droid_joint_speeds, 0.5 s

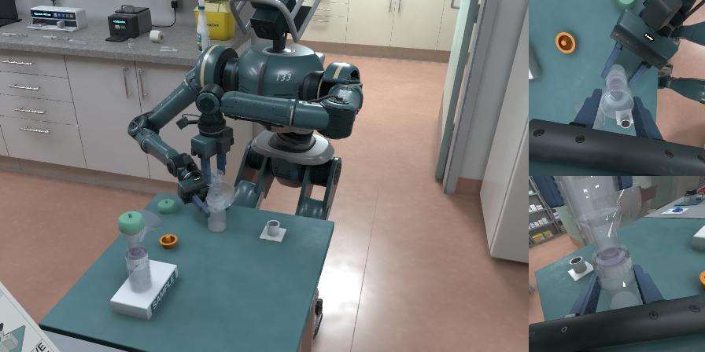R joints 39 41 -65 113 -128 16 -1, 455 22 61, 44 87 -22, 89 -45 1, 49. L joints 99 18 -86 89 -81 96 -27, 456 23 168, -1 -1 -100, -99 15 1, 46. Torso joints 314. Base. Camera 1380 645 796, -77 -40 -50, -46 89 0

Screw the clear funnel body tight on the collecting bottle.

[0.00, 0.00, 0.00, 0.00, 0.00, 0.00, 0.00, 0.68, -0.07, 0.00, 0.09, 0.01, -0.07, 0.06, -2.16, 0.71, 0.000, 0.000, 0.000, 0.000]
